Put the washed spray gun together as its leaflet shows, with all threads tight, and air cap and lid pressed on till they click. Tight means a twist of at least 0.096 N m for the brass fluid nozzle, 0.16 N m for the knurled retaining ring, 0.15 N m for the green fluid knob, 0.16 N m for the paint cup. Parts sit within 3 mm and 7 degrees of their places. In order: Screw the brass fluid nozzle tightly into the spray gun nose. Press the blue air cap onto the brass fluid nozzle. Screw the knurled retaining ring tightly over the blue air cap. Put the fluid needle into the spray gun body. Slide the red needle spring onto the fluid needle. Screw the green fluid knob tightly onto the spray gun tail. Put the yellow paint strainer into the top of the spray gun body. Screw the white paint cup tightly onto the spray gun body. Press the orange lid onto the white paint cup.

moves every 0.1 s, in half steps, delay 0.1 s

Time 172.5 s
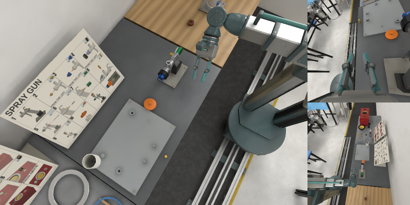C572 R539678326482566427411520541025e572639357

R489512377559452539500
R486512383562454537497
R483514387564454535500
R479514388562452535500
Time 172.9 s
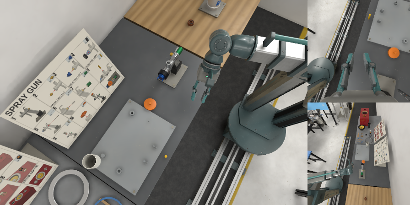C572 R537680305483585451402488515026e572631328

R475514388560448533500
R471516387556444532500
R469518389554440530500
R465520390549434527500
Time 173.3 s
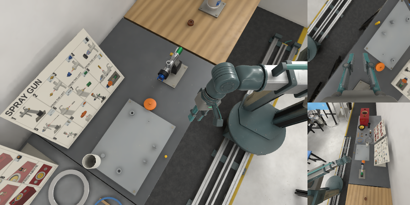C572 R532683285477594476408471475023e570630300

R462522394545430524500
R459526401539428522500
R456528407534424517500
R455530417529422512500
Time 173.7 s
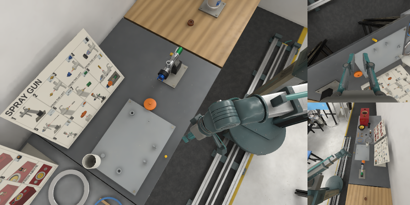C572 R526687268471595490432472432023e566633279

R452532427525418510500
R451536443525418510500
R449538457527420510500
R452538471529428510500
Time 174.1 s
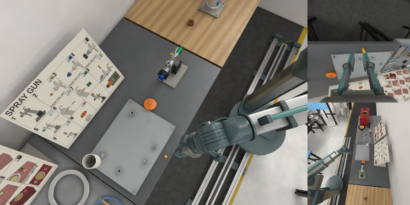C572 R517693257470595491475483405023e558638269

R454536482529436512500
R465532493525450512500
R474526498519464511500
R484518500511480508500
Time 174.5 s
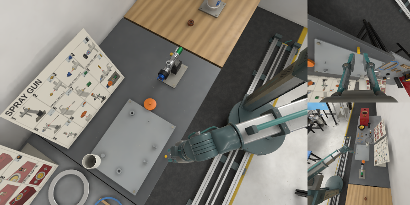C572 R510699254467594495508497400023e553643265

R490512499
hold
hold
hold
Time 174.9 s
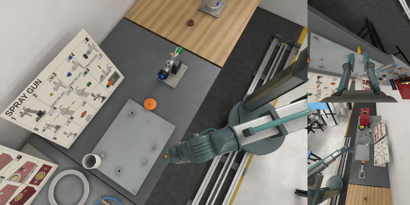C572 R509701254465594496511500401023e553645264

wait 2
R500506500502498500500
R498512500
R494520499502496500500
R492526499
R490528499
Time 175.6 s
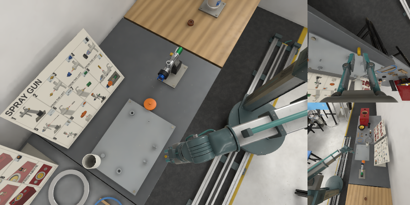C572 R508704254465594496513501401023e552647264

R492524499
R494516499
R498508500
hold
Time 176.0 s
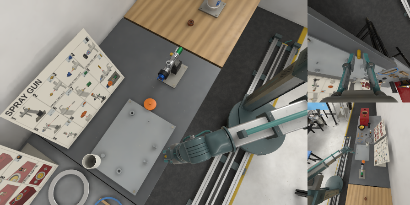C572 R507707254465594496513501401023e551650264

hold
R500500500500500500485
hold
hold
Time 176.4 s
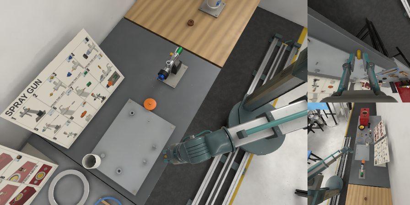C572 R507707254465594496513501401015e551650264

hold
hold
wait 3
R500492500
R500482502
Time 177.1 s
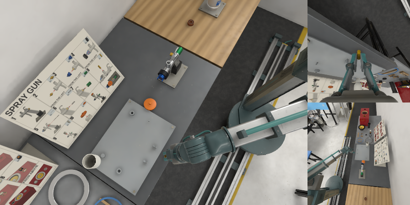C572 R507707254465594496513501401010e551650264

R499460508500502498500
R500438518498504498500
R501414536496508497500
R502396559496510499500
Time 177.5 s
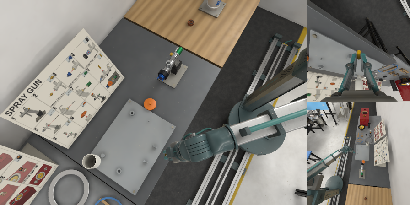C572 R507697257466594496511500401010e550642266

R503388583496512499500
R502388599496512499500
R502394613498512498500
R501398621500510498500
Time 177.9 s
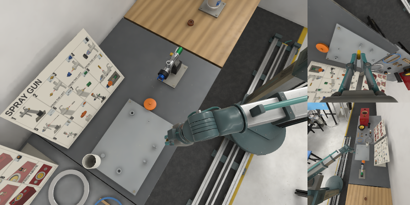C572 R508676275466594496503497400010e551625280

R502404628502510498500
R502408632502512500500
R503414636502512500500
R503420640502512500500
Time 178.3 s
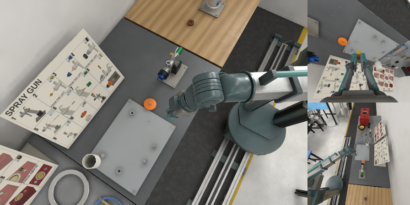C572 R508660298466594499497498400010e552611298

R502426644502512500500
R502434644502514500500
R502448644504514501500
R501466637504516501500
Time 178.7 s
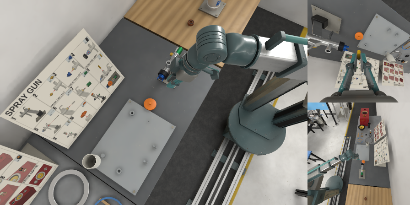C572 R508649320466594502490498400010e552601317

R502488619504516501500
R501508593504516503500
R502518561
R501520535504508503500
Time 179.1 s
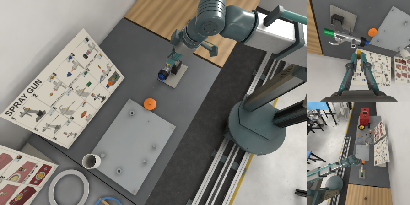C572 R508649338466594506482500402010e552601330

R500514516502504500500
R499508506
hold
hold
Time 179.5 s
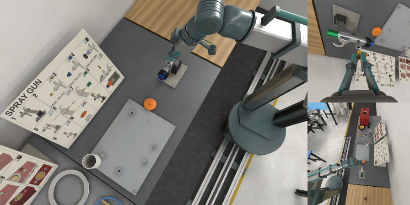C572 R508651340466594508480501402010e552603331

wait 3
R500502500
R500504500
R500508500
R500510500
R502512500
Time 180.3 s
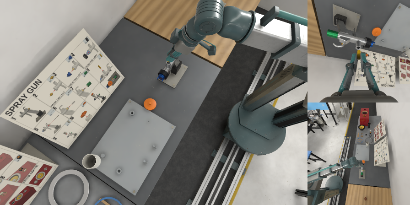C572 R508652340466594508480501402010e552604331

R502514500
R502514502
R500514502498500498500
R500514500
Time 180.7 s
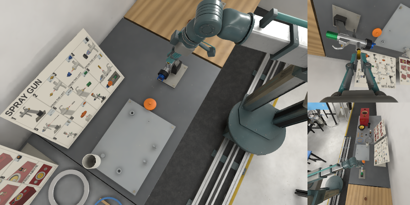C572 R509654340466594508480501402010e552606331

R500514500
R500514500500500500500
R500514500
R500514500
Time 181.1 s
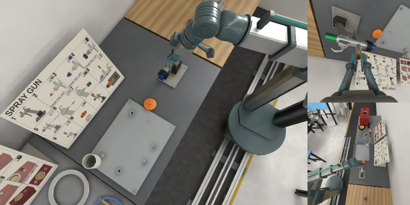C572 R509657340467594507480500402010e552608331

R500514500
R500512500
R500510500
hold
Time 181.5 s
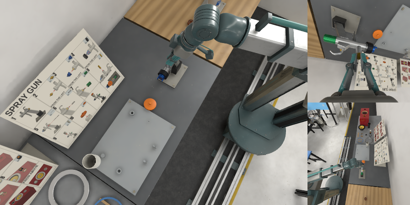C572 R508659340466594507480500402010e552610331

hold
R500502500500500500512
hold
hold
hold
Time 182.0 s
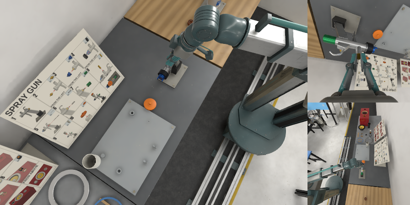C572 R509659340466594507480500402011e552610331

hold
hold
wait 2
R500494498
R498484498500498500503
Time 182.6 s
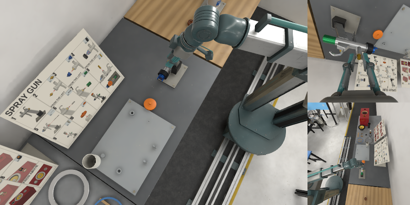C572 R508659340466594507480500402022e552610331

R493466491502490498500
R484450482504482499511
R467438461506468499500
R450436441510456499520
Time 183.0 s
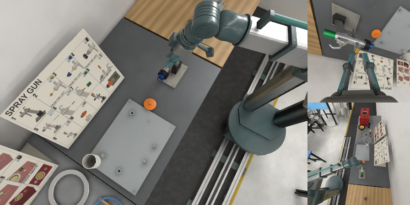C572 R506652337466594506489502401024e550603330

R427448417512448502500
R411464397512446504518
R403484386512450504500
R397498381512454504513
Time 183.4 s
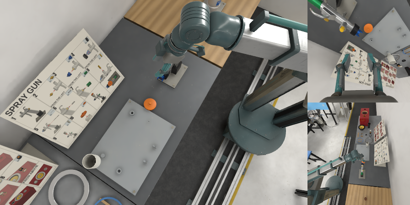C572 R492644321464593502520510403052e537597318

R398510379510460503500
R396518378509462505510
R398524379509464505500
R397528381509464505504
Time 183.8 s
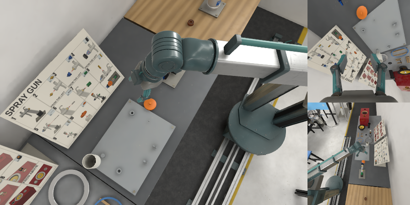C572 R474647300462592499542517411067e521599301

R399536381510464503500
R399540383510464503500
R401546383510464503500
R403550386510464503500
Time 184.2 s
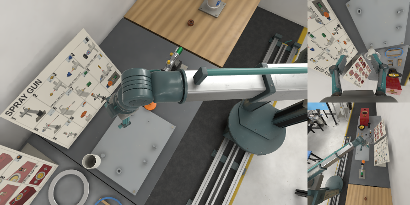C572 R455655276461592496562523425069e504605284

R405556388512462502500
R408564392513460496500
R415570397515456482500
R426574411514456470500
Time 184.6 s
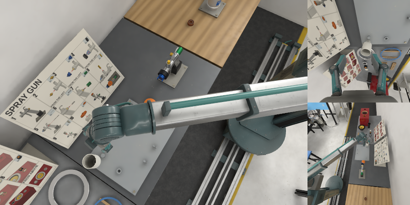C572 R441664260465593495577526442069e485613268

R441576427516456458500
R457574446517460452500
R475564464514466456500
R485550478509476467500
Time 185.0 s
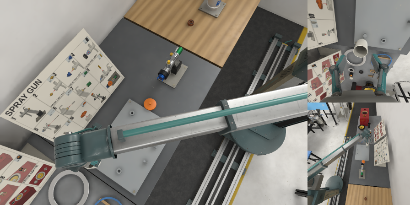C572 R432677249491600498593508465069e462621255

R493532491505486480500
R499520496501492490500
hold
R500504500
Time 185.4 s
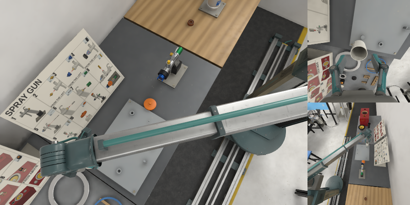C572 R431682248500600500596500471069e456625253

hold
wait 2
R500506500
R500512502
R500524502
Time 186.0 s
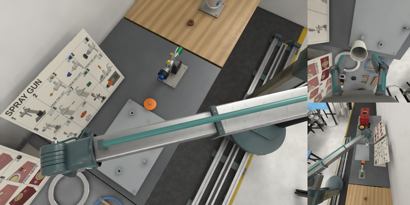C572 R431682248500600500596500471069e456626253

R500532502
R500540502
R500542500
R500538500
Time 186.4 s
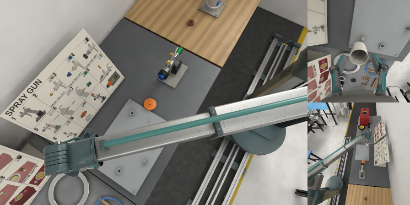C572 R431689248500600500596500471069e456632254

R500530500
R500518500
hold
R500504500
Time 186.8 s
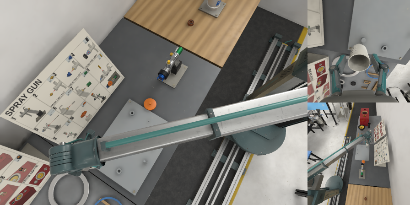C572 R431693248500600500596500471069e456635254

R500502500500502500460
R500500500500502500460
R500500500500500500460
R500500500500500500460
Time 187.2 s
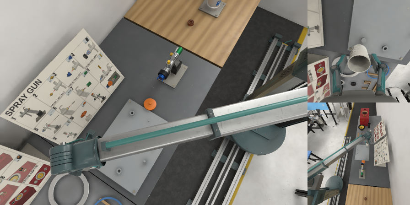C572 R431693248500600500596500471056e456636254

R500500500500500500490
R500500500500500500490
R500500500500500500490
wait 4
R500492500
R502484500500498502500
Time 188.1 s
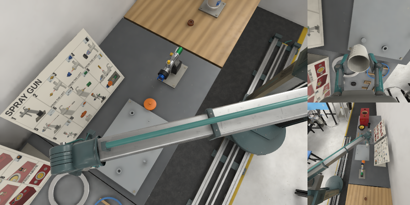C572 R431693248500600500596500471053e456635254

R504466503501492508500
R505448509500486516500
R512428518498478530500
R520416529498470542500
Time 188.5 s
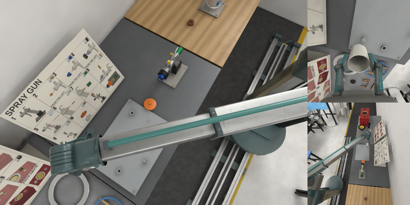C572 R432687249494600500597506476053e461628255

R534408545499464548500
R547404557503462549500
R559404573507462539500
R569404584510462528500
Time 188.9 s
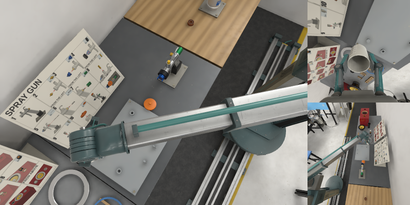C572 R438671257468595496595532496053e483617266

R576408593514464514500
R580412596517466506500
R583420600518468500500
R585422603518468499500
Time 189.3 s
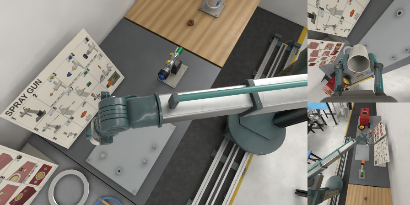C572 R453653275460592496589540522053e500604281

R586426605518470499500
R588430605516470498500
R590434607517470496500
R592438608517468496500
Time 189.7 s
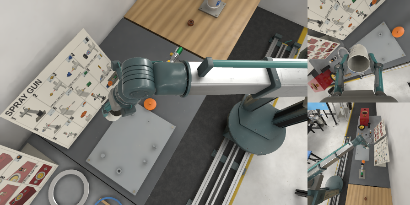C572 R466642291461592497584537540053e514593296

R592440610519468497500
R593446612519468497500
R593452612519466497500
R593458612519462495500
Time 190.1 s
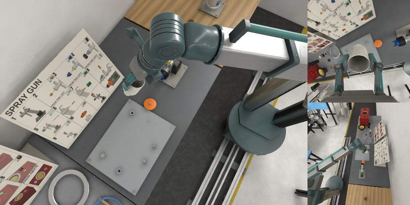C572 R482632310463593500575530559053e529585312

R592470610518460486500
R590482605517456478500
R580502592515454466500
R566516576510454457500
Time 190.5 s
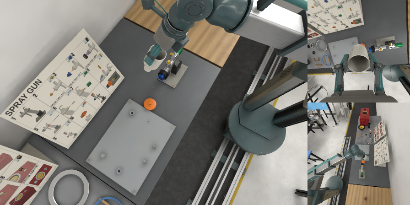C572 R498627329471596501559517579053e539580327

R549528555506460454500
R533534537502466460500
R519532521500476472500
R509526511500486482500
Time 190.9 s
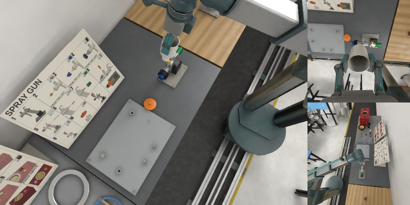C572 R507631339494600500541502591053e533583335

R501516504
hold
hold
hold
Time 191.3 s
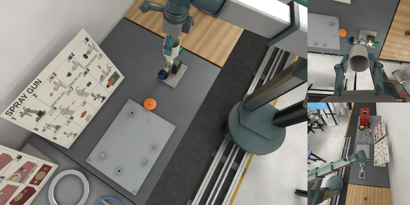C572 R507634340500600501537499593053e531584335

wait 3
R500502500
R500504500
R500506500
R500510502
R500512502
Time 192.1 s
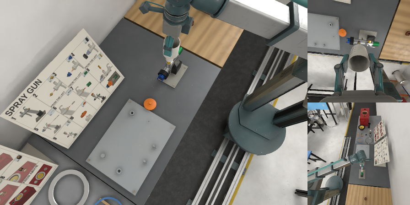C572 R507635340500600501537499593053e531585335

R500514502
R500512502498498500500
R500512502
R500512500
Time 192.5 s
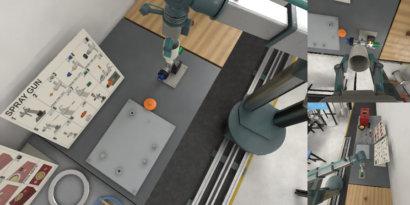C572 R507637340500600500537500593053e531587336

R498512500
R498512500
R500512500
R500514500
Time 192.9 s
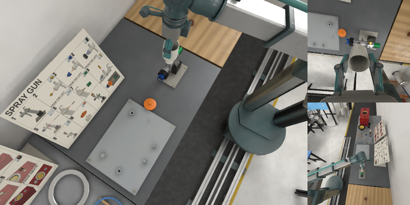C572 R507640340500600500537500593053e531589336

R500514500
R500512500
R500510500
R500508500
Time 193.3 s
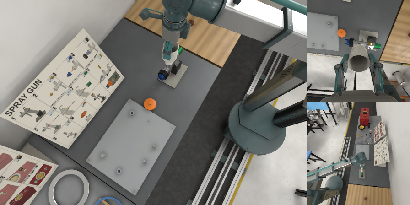C572 R507642340500600500537500593053e531591336

hold
R500504500
R500504500
R500504500
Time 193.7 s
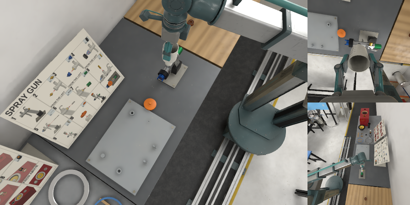C572 R507643340500600500537500593053e531592336

R500504500
R500504500
R500506500
R500506500
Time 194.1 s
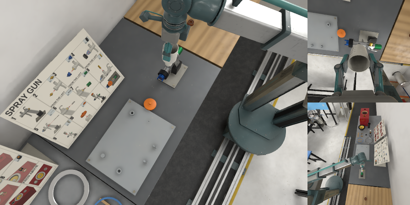C572 R507643340500600500537500593053e531593336

R500506500
R500504498
R500506498
hold
R500500500
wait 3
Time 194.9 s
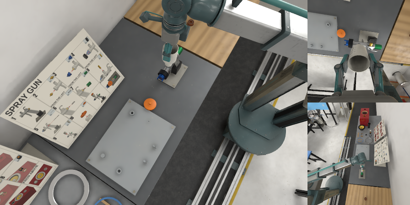C572 R507644340500600500537500593053e531593336

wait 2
R500502498500544500500
R500504498500588500500
R500504498500620500500
R500504498500628500500
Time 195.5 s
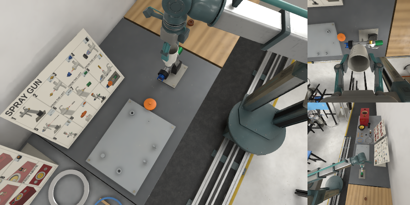C572 R507644340500600500570500571053e531593336

R502504498500630500500
R502504498500630500500
R500504498500632500500
R500504498500632500500
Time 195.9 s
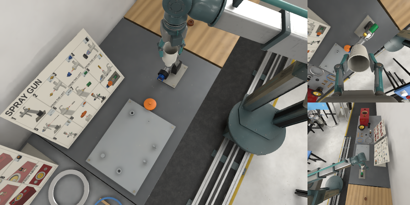C572 R507644340500600500600500502053e531593336

R500504498500632500500
R500504498500630500500
R500504498498630500500
R501504496498630500500
